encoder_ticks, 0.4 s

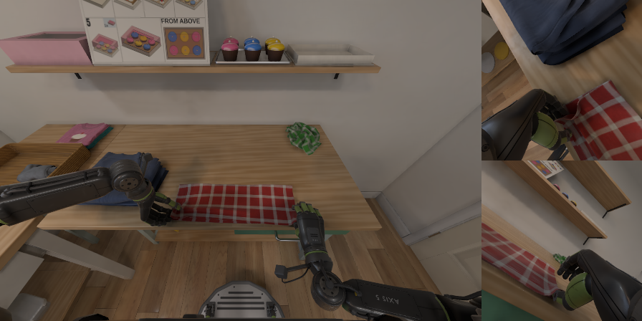R joints 10 57 -76 132 -63 -78 101, 359 -192 890, 71 -3 -70, 70 -3 71, 28, tips 15 25 124, 21 68 125, 4 68 125, -13 68 121, -28 70 109. L joints 78 68 -98 120 81 -73 147, 373 239 894, 3 -67 -74, 7 -74 67, 28, tips 15 -25 124, 21 -68 125, 4 -68 125, -12 -69 122, -28 -70 109. Torso joints 457. Base. Head 0 46. Camera 102 1 1428, 70 0 -72, 0 -100 0
2160,2695,1178,3552,1328,1156,3192,28,15,25,124,21,68,125,4,68,125,-13,68,121,-28,70,109,2935,2823,938,3408,2964,1222,3716,28,15,-25,124,21,-68,125,4,-68,125,-12,-69,122,-28,-70,109,457,0,0,2048,2049,2569

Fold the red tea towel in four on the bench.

2158,2777,1175,3553,1306,1226,3268,27,15,26,124,21,68,125,4,69,125,-13,69,121,-28,70,109,2936,2845,943,3399,2974,1222,3682,27,15,-25,124,21,-68,125,4,-68,125,-12,-69,122,-27,-70,109,457,0,0,2048,2049,2569
